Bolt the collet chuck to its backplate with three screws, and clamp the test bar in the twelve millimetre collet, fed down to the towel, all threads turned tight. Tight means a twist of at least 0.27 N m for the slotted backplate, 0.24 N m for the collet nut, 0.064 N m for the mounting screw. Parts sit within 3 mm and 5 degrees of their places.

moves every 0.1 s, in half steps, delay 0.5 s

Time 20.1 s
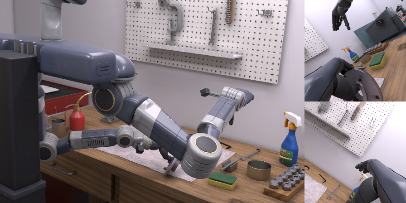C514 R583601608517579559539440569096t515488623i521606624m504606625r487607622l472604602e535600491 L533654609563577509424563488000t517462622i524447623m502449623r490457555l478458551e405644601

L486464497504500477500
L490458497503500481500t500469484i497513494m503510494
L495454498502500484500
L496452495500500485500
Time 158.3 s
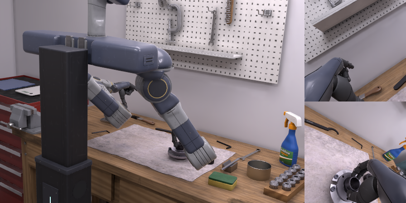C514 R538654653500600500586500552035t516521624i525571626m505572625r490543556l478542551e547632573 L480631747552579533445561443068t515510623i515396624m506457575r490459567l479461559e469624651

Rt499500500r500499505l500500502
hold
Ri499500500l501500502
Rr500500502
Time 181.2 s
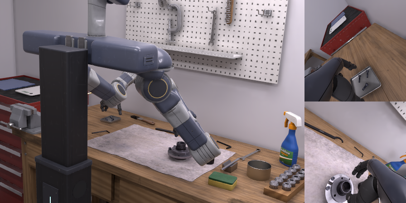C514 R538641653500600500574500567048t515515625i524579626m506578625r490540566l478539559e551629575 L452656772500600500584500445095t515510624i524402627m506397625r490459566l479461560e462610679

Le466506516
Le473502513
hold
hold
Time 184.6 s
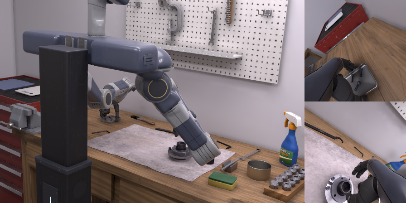C514 R538641653500600500574500567048t515515625i524579626m506578625r490540566l478539559e551629575 L450667774500600500584500445071t516495625i523409626m506410625r490459562l479460556e445617684

L499486498
L500484496
L502482495r499499499l500499499
L505482491
L512482487
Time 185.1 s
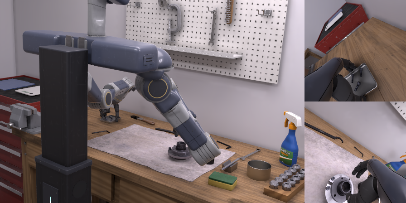C514 R538641653500600500574500567048t515515625i524579626m506578625r490540566l478539559e551629575 L450667774500600500584500445070t515495625i524409626m506410625r490460558l479460553e445616684

L520486481r500499499
L528488478
L533490474
L535492469
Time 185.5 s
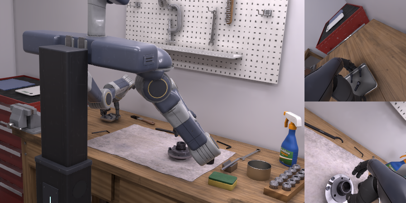C514 R538641653500600500574500567048t515515625i524579626m506578625r490540566l478539559e551629575 L450664774500600500584500445070t515495625i524409626m506410625r490458557l478458551e446616684

L535494469
L537494470
L537494470
L535494470
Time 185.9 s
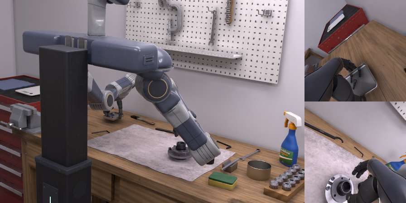C514 R538641653500600500574500567048t515515625i524579626m506578625r490540566l478539559e551629575 L455661770500600500584500445070t515495625i524409626m506410625r490458556l478458551e448618682

L530494473
L525494477
L519496484
L511496489
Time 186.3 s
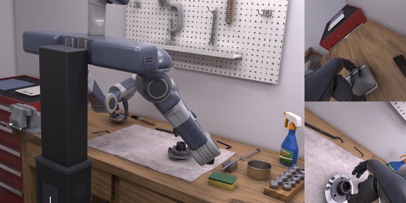C514 R538641653500600500574500567048t515515625i524579626m506578625r490540566l478539559e551629575 L464660764500600500584500445070t515495625i524409626m506410625r490457556l478458551e451619678

L506498493
hold
hold
hold
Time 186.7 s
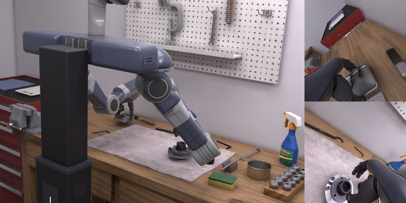C514 R538641653500600500574500567048t515515625i524579626m506578625r490540566l478539559e551629575 L470659758500600500584500445070t515495625i524409626m506410625r490457556l478458551e454620676

L500496494500504500500
L500496489500510500500
L503498481500516500500
L505498474500520500500
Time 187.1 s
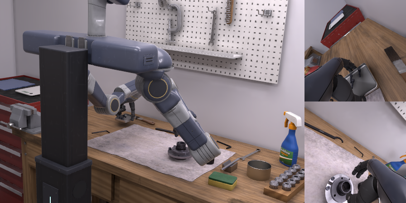C514 R538641653500600500574500567048t515515625i524579626m506578625r490540566l478539559e551629575 L472659758500600500584500445070t515495625i524409626m506410625r490457556l478458551e455620675

L506498467502528499500
L509498459502536499500
L511498452500542500500
L510496446500546500500
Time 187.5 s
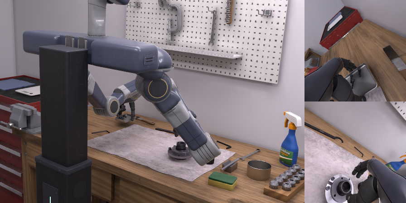C514 R538641653500600500574500567048t515515625i524579626m506578625r490540566l478539559e551629575 L472659756500600500581500441070t515495625i524409626m506410625r490457556l478458551e454622674

L513496443500552500500
L515496442500554500500
L515498440500554500500
L515498440500554500500
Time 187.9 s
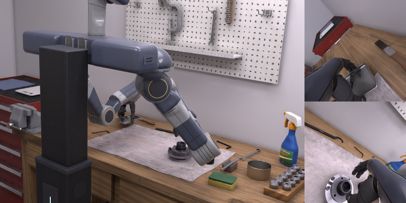C514 R538641653500600500574500567048t515515625i524579626m506578625r490540566l478539559e551629575 L474659747500600500561500421070t515495625i524409626m506410625r490457556l478458551e448632663

L513498441500554500500
L513498443500552500500
L512498445498552501500
L512498450498554501500
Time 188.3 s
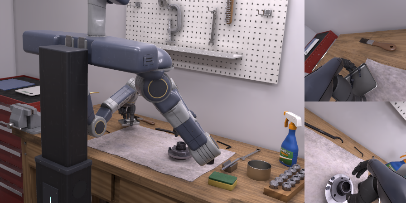C514 R538641653500600500574500567048t515515625i524579626m506578625r490540566l478539559e551629575 L477658736500600500529500404070t515495625i524409626m506410625r490457556l478458551e442639655

L509498453501554502500
L506500457501554502500
L506502461502554504500
L505502465502554504500
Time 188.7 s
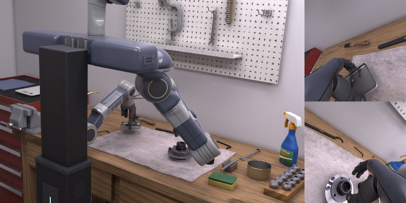C514 R538641653500600500574500567048t515515625i524579626m506578625r490540566l478539559e551629575 L481658723500600501489501401070t515495625i524409626m506410625r490457556l478458551e433644645

L502502469502554506500
L501504471502552506500
L501504471502552506500
L501504471502554506500t498488499r500499500
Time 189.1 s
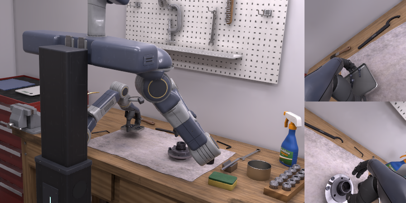C514 R538641653500600500574500567048t515515625i524579626m506578625r490540566l478539559e551629575 L483658714498600501449500414070t515495625i524409626m506410625r490457556l478458551e427645640

L499502472502554506500
L499502472500554506500
L501504471500552506500
L500504474502550506500t501488500
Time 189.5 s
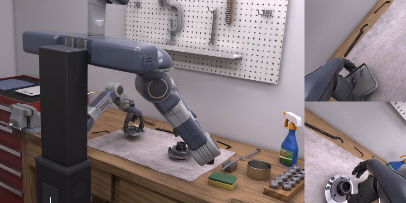C514 R538641653500600500574500567048t515515625i524579626m506578625r490540566l478539559e551629575 L484659707495600504419499441070t515495625i524409626m506410625r490457556l478458551e425646638

L499506477502546506500
L499506481502542504500
L500506485502536504500
L499506487501530502500
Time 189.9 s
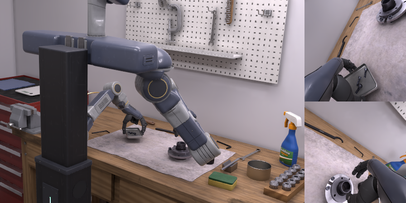C514 R538641653500600500574500567048t515515625i524579626m506578625r490540566l478539559e551629575 L484660701493599508402495479070t514495624i524409626m506410625r490457556l478458551e425646639

L498508490501522502500
L500506494500516500500
L500504496500512500500
L497504499500508500500
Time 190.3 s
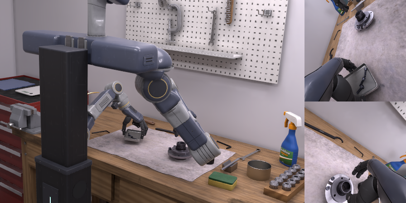C514 R538641653500600500574500567048t515515625i524579626m506578625r490540566l478539559e551629575 L485662697493599513401491513071t514495624i524409626m506410625r490457556l478458551e426645642

L497504499500504500500
L499502498500502500500
L499500498
hold
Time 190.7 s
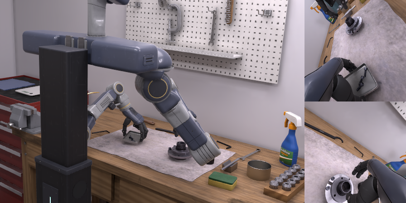C514 R538641653500600500574500567048t515515625i524579626m506578625r490540566l478539559e551629575 L485663695494599514405491529071t515495624i524409626m506410625r490457556l478458551e427645643

hold
hold
hold
L499500498501500502500
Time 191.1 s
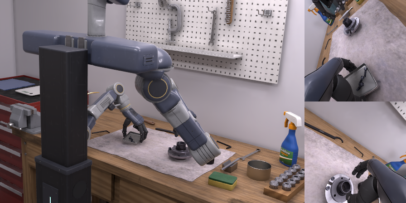C514 R538641653500600500574500567048t515515625i524579626m506578625r490540566l478539559e551629575 L485664695495599514406490532071t515495624i524409626m506410625r490457556l478458551e427645643

L499500498500500504500
L499500498
L499500498499500503500
L499502498
L499500498501500502500
L499500498501500502500
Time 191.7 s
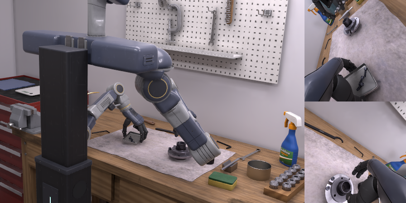C514 R538641653500600500574500567048t515515625i524579626m506578625r490540566l478539559e551629575 L485664695494599514406489532071t515495624i524409626m506410625r490457556l478458551e427645644

L501500497501500502500
hold
hold
L497498499t501486500i500504500
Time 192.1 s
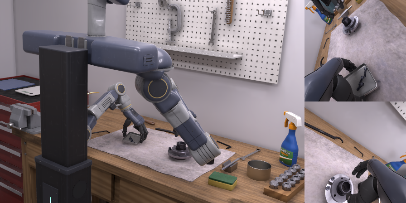C514 R538641653500600500574500567048t515515625i524579626m506578625r490540566l478539559e551629575 L485665695492599514406488532071t515495624i524409626m506410625r490457556l478458551e427645644

hold
hold
hold
hold
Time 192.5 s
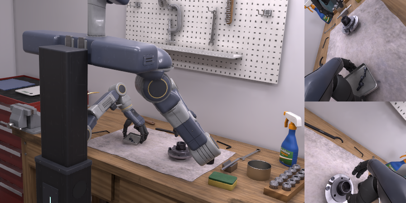C514 R538641653500600500574500567048t515515625i524579626m506578625r490540566l478539559e551629575 L485665695490599514406486532071t515495624i524409626m506410625r490457556l478458551e428645645

L499498498501500502500
L499498498500500504500
L499498498500500504500
L499498498500498504500
L499498498500498504500
L499498498502500504500
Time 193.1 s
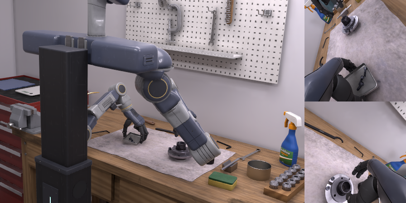C514 R538641653500600500574500567048t515515625i524579626m506578625r490540566l478539559e551629575 L485665695490599514406486532070t515495624i524409626m506410625r490457556l478458551e428645645

hold
L499500498
hold
hold
